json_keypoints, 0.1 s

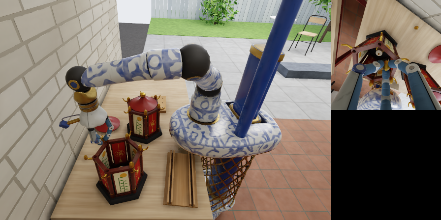R 520 160 250, -8 0 -100, -18 -98 2, 12, tips 0 -13 146, 13 7 146, -12 7 146. Base. Camera 387 682 765, -16 -79 -60, -99 16 4
{"arm": {"points": [530.1, 160.0, 369.9, 523.1, 175.8, 250.1, 517.3, 144.2, 250.6], "thumb": [0.0, -13.1, 146.2], "index": [12.7, 7.5, 145.8], "middle": [-12.4, 7.2, 146.2]}, "base": [0.0, 0.0, 0.000]}

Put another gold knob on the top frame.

{"arm": {"points": [530.3, 160.0, 369.9, 522.2, 169.8, 250.1, 518.6, 150.1, 250.4], "thumb": [0.0, -4.7, 142.2], "index": [2.9, 2.3, 140.9], "middle": [-1.5, 1.0, 140.3]}, "base": [0.1, 0.0, 0.000]}
